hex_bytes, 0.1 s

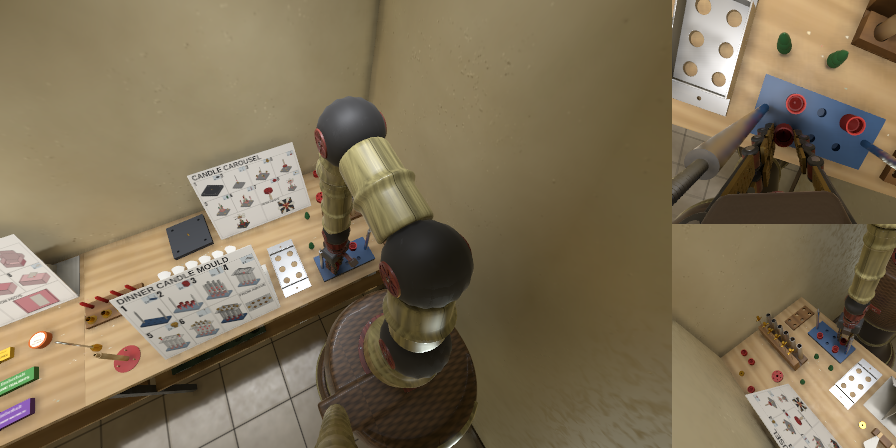R 2 990 388, 0 100 0, 67 0 74, 30. Base. Camera 1853, 0 87 50, 100 0 0

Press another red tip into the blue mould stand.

80580982E800800800E0E800800800
